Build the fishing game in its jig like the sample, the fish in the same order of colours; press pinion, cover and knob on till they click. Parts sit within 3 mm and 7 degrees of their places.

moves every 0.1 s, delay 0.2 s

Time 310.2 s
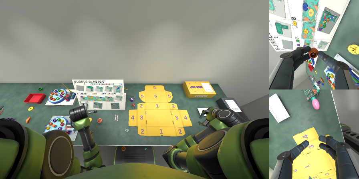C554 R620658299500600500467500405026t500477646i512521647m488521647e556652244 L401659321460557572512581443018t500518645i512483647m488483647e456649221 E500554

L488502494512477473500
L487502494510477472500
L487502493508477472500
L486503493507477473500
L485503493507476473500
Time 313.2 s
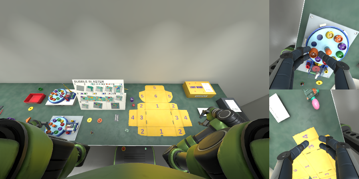C554 R620657299500600500467500405026t500477646i512521647m488521647e556652244 L337675279502600498473503596018t500518645i512483647m488483647e420648247 E500554

hold
hold
L500500500
L500501500
L501507501
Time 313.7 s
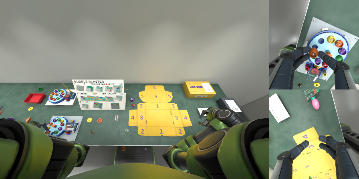C554 R620657299500600500467500405026t500477646i512521647m488521647e556652244 L337675279501600497471503596018t500518645i512483647m488483647e420648247 E500554

L502514502
L502519502
L501519501
L501517500
L500514499501500500500
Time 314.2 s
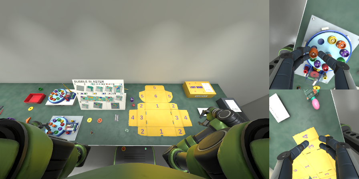C554 R620657299500600500467500405026t500477646i512521647m488521647e556652244 L337681280501600497471503596018t500518645i512483647m488483647e422649247 E500554

L501509499
hold
hold
hold
hold
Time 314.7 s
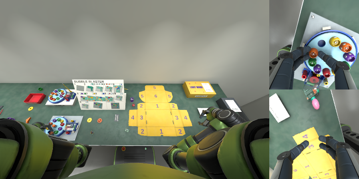C554 R620657299500600500467500405026t500477646i512521647m488521647e556652244 L337685280501600498471503596018t500518645i512483647m488483647e423649247 E500554

hold
Lt500498499i500502499m500502499
Lt500501500i500501500m500501500
Lt500502500i500499500m500498500
Lt500503500i500497500m500497500
Li500497500m500497500
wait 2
Lt500501500m500499500
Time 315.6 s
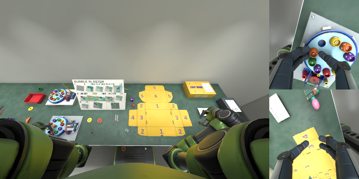C554 R620657299500600500467500405026t500477646i512521647m488521647e556652244 L337685280501600498471503596025t500521645i512479647m488480647e423649247 E500554

L500494499
L500483499t500501500
L505471501500501500500
L513460505500504500500
L528461511500508500500
L543471517500511500500
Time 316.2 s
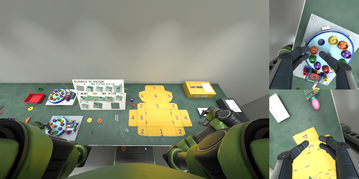C554 R620657299500600500467500405026t500477646i512521647m488521647e556652244 L338679280501600498471503596026t500522645i512479647m488479647e422649247 E500554

L555484521500513500500
L561491523500514499500
L562493523500515499500
L562494523500516499500
L562495523500517499500
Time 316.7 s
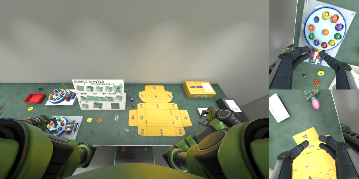C554 R620657299500600500467500405026t500477646i512521647m488521647e556652244 L358669289500600497489503599026t500522645i512479647m488479647e434651246 E500554

L562495524500518499500
L562494524500518499500
L562494523501519500500
L561494523501519500500
L561494524501520499500
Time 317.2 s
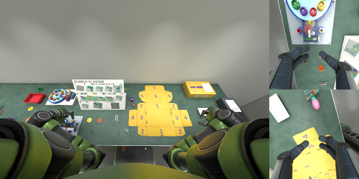C554 R620657299500600500467500405026t500477646i512521647m488521647e556652244 L385666300499600496515504599026t500522645i512479647m488479647e446652241 E500554

L561494524500520499500
L561495524500520499500
L561495524500520499500
L561495525501521499500
L561494525501521499500
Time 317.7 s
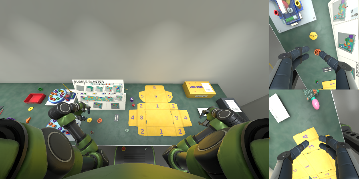C554 R620657299500600500467500405026t500477646i512521647m488521647e556652244 L412664311498600496544504590026t500522645i512479647m488479647e449652237 E500554

L561494525501521499500
L562494525501520499500
L562494524500520499500
L562494525500519499500
L562494525500519499500
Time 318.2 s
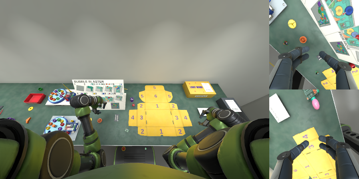C554 R620657299500600500467500405026t500477646i512521647m488521647e556652244 L439662322497600498570504572026t500522645i512479647m488479647e445652241 E500554

L562494525501519499500
L562494525501518499500
L561494525501518499500
L562494525500517499500
L561497524500516499500
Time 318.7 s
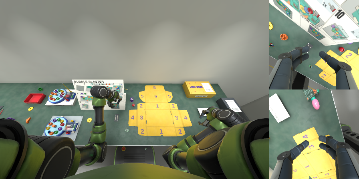C554 R620657299500600500467500405026t500477646i512521647m488521647e556652244 L466659333496600498587504549026t500522645i512479647m488479647e446651255 E500554

L561502524500515499500
L554515521501514499500
L542530517501513499500
L527538511500511499500
L514536506500508499500
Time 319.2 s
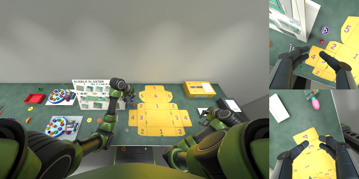C554 R620658299500600500467500405026t500477646i512521647m488521647e556652243 L491661343496600499596504527026t500522645i512479647m488479647e454648268 E500554

L505526502
L500514500501502499500
hold
hold
hold
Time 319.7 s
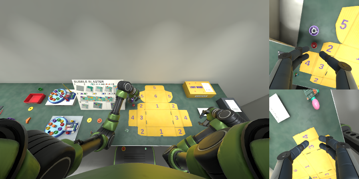C554 R620658299500600500467500405026t500477646i512521647m488521647e556652243 L497673345496600499598504518026t500522645i512479647m488479647e454648267 E500554

hold
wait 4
L499509498t500506500i500494500m500494500
L499518498
L500527497
L500529497
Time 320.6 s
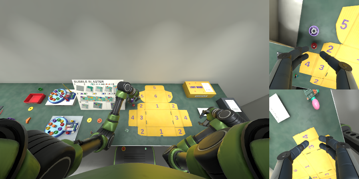C554 R620658299500600500467500405026t500477646i512521647m488521647e556652243 L496676345496600500598504518034t500526645i512475647m488475647e453648266 E500554

L500528497
L499525498
L499521499
L499518499
L499512499
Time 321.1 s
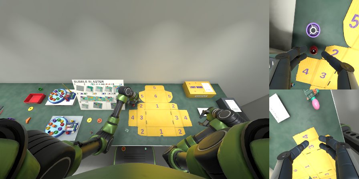C554 R620658299500600500467500405026t500477646i512521647m488521647e556652244 L496688345496600500598504518038t500528645i512473647m488473647e452649262 E500554

hold
hold
hold
Lt500496500i500505500m500505500
Lt500495500
Lt500495500i500506500m500505500
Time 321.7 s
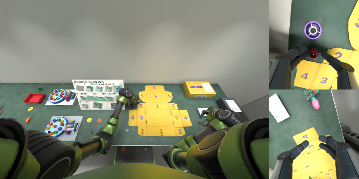C554 R620658299500600500467500405026t500477646i512521647m488521647e556652244 L496691345496600500598504518038t500528645i512473647m488473647e452649262 E500554

Lt500495500i500506500m500506500
Lt500495500i500506500m500506500
Lt500495500i500506500m500506500
Lt500495500i500506500m500506500
Lt500501500i500506500m500501500
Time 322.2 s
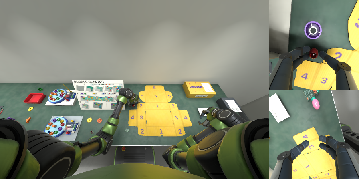C554 R620658299500600500467500405026t500477646i512521647m488521647e556652244 L496691345496600500598503518021t500520645i512482647m488482647e452649262 E500554

Lt500498499i500502499m500503499
Lt500494498i500503498m500505498
Lm500504498
Lt500495499i500502499m500503499
hold
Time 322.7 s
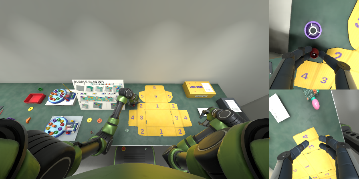C554 R620658299500600500467500405026t500477646i512521647m488521647e556652244 L496691345496600500598504518018t500520646i512485647m488484647e452649262 E500554

Lm500504499
hold
Li500503499
L500497499t500495498
L500487499
L500474499500499500500
L499457499500497500500
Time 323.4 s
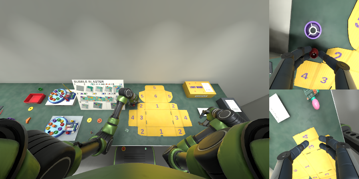C554 R620658299500600500467500405026t500477646i512521647m488521647e556652243 L497690345496600500598504518018t500519645i512485647m488483647e452649262 E500554

L498445498500495500500m500505498
L494438493500493500500i500504499
L488438486500492500500
L477448474499491500500t500495498
L468460463499490500500
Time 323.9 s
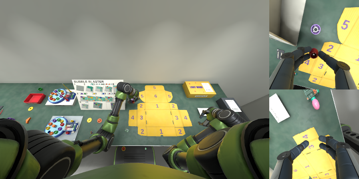C554 R620658299500600500467500405026t500477646i512521647m488521647e556652243 L495667343497600500597503526018t500519645i512485647m488483647e453649265 E500554

L460476455499490500500
L456488451500489500500
L452497452500489501500
L448501455499489501500
L444504461499488501500
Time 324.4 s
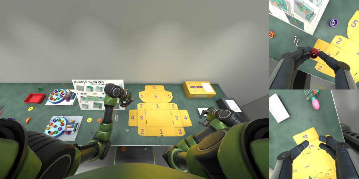C554 R620658299500600500467500405026t500477646i512521647m488521647e556652244 L479656325497600499591503540018t500519645i512485647m488483647e447651250 E500554

L441505466499488500500
L439507472500488500500
L437507477500488501500
L435508481500487501500
L434509484499487501500
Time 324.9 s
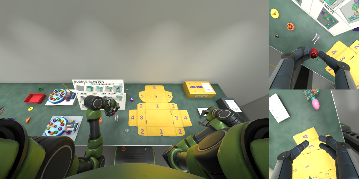C554 R620658299500600500467500405026t500477646i512521647m488521647e556652244 L453658310498600499583503556018t500519645i512485647m488483647e446651231 E500554

L433510485500487501500
L433510486500487501500
L433509485502485501500
L433509485503484502500
L433509485504484502500
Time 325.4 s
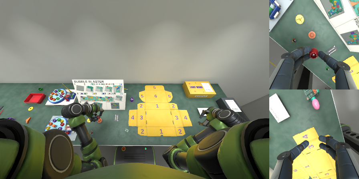C554 R620658299500600500467500405026t500477646i512521647m488521647e556652244 L425662304498600499569502572018t500519645i512485647m488483647e453651229 E500554

L433509485503485503500
L432509486503485503500
L432510486502486502500
L432510486501486502500
L432509485500487501500
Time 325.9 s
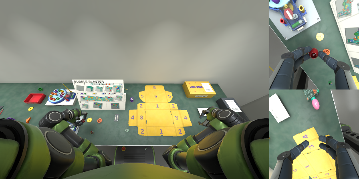C554 R620658299500600500467500405026t500477646i512521647m488521647e556652244 L396666297496600503551500586018t500519645i512485647m488483647e452651238 E500554

L432509485499488501500
L432509486498489501500
L433509486498491500500
L433508486498492499500
L433508485498493499500
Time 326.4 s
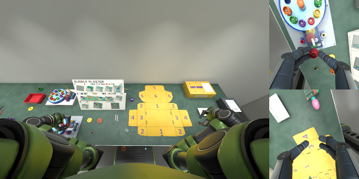C554 R620657299500600500467500405026t500477646i512521647m488521647e556652244 L367670291496600501535501594018t500519645i512485647m488483647e436651246 E500554

L434508485497493498500
L436508486497494499500
L440507487498494499500
L452505489499495500500
L465503491500496500500
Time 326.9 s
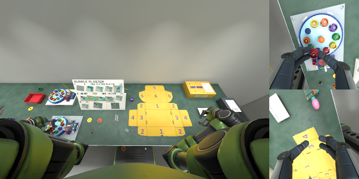C554 R620657299500600500467500405026t500477646i512521647m488521647e556652244 L339674285499600497525503597018t500519645i512485647m488483647e414646250 E500554

L480501495
L491500497500499501500
hold
hold
hold
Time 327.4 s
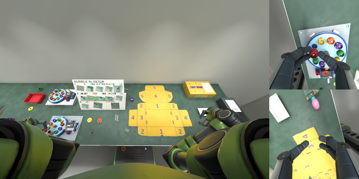C554 R620657299500600500467500405026t500477646i512521647m488521647e556652244 L329675282499600496522504598018t500519645i512485647m488483647e407643250 E500554

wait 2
L502499500
hold
L502499499
Lt500495499i500505498
hold
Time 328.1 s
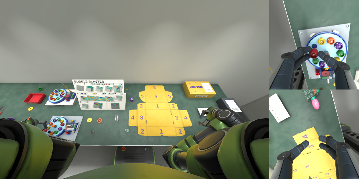C554 R620657299500600500467500405026t500477646i512521647m488521647e556652244 L330675282499600496522504598018t500519645i512485647m488483647e407643250 E500554

hold
L500507499
L499515499
L499520499501500500500
L500519500
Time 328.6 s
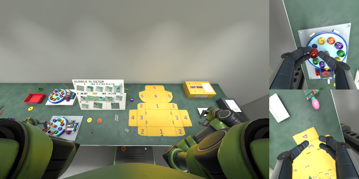C554 R620657299500600500467500405026t500477646i512521647m488521647e556652244 L329677282499600496522504598018t500519645i512485646m488483647e407644250 E500554

L501517500
L501514499
L501509499
hold
hold
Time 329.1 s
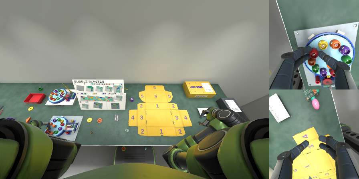C554 R620657299500600500467500405026t500477646i512521647m488521647e556652244 L329685282499600497522503598018t500519645i512485646m488483647e409644250 E500554

hold
L501499499
L502499498
hold
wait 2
Rt500502500i500499500m500499500 Lt500496499i500503499m500504499
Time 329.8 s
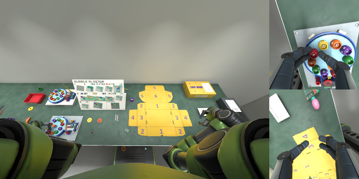C554 R620657299500600500467500405026t500477646i512521647m488521647e556652244 L330685282499600497522503598018t500519645i512485646m488483647e409644249 E500554

Rt500505498i500497499m500496499 Lt500499500i500501500m500501500
Rt500502500i500499500m500499500 Lt500501500i500499500m500499500
Rt500501500m500499500 Lt500502500i500498500m500498500
Lt500503500i500497500m500497500
hold
Lt500501500i500496500m500498500
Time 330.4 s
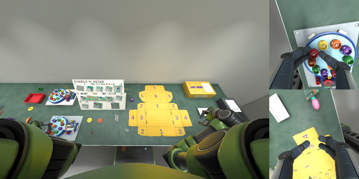C554 R620657299500600500467500405022t500480646i512519647m488519647e556652244 L330685282499600497522503598022t500522646i512483647m488481647e409644249 E500554

Lt500499500
R501499499 L500497499t500499500
R501495499 L501489499
R500491499 L502478499500499500500
R500492499 L507465501500496500500
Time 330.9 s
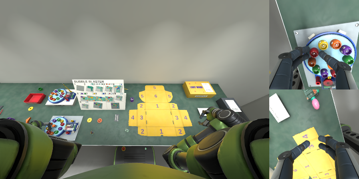C554 R620657299500600500467500405022t500480646i512519647m488519647e557652244 L330684282499600497522503598025t500522646i512479647m488479647e409644249 E500554

L516457503500493500500
L532460507501488500500
L547469511501484500500
L557477513501480500500
L561481515501479499500
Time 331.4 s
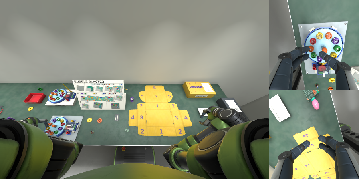C554 R620655299500600500467500405022t500480646i512519647m488519647e558652245 L339669284499600498509502600025t500522646i512479647m488479647e415646250 E500554

L562482515502479499500
L562483515502479499500
L560483514502480500500
L557485513501483500500
L547487511501487500500
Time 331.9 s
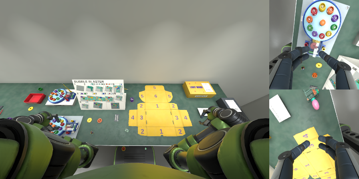C554 R620655299500600500467500405022t500480646i512519647m488519647e557652245 L365661292500600499477501597025t500522646i512479647m488479647e436651246 E500554

L535490508501491499500
L519494504
L508498501
hold
L500500500500500500500
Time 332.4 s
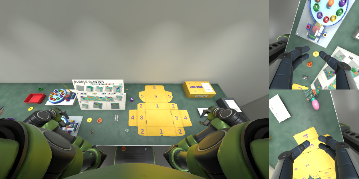C554 R620655299500600500467500405022t500480646i512519647m488519647e557652245 L379657295500600500465500594025t500522646i512479647m488479647e445652242 E500554

hold
hold
B500501500
B500507500
B500518500
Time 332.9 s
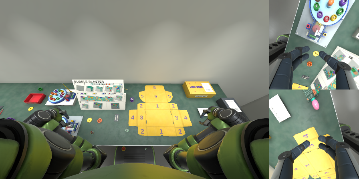C554 R620655299500600500467500405022t500480646i512519647m488519647e557652245 L379657296500600500465500594025t500522646i512479647m488479647e445652242 E500554

B500531500
B500542500
B500551500
B500558500
B500562500
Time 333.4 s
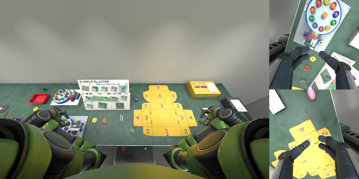C554 R619655299500600500467500405022t500480646i512519647m488519647e556652245 L379657296500600500465500594025t500522646i512479647m488479647e444652242 E500554

B500564500
B500562500
B500558500
B500552500
B500543500
